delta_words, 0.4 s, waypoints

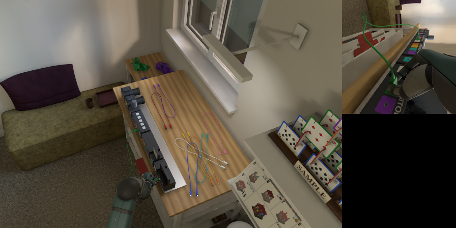R -35 1506 790, 61 72 33, -48 1 88, 6, tips 17 32 124, 15 62 126, 7 45 62. Base. Camera 2351, 3 75 66, 100 -4 0

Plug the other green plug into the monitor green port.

R right 7 away 2 tipnear 1 ccw 2 tipright 4 close 6t501538481i508461478m500500502 B500500500
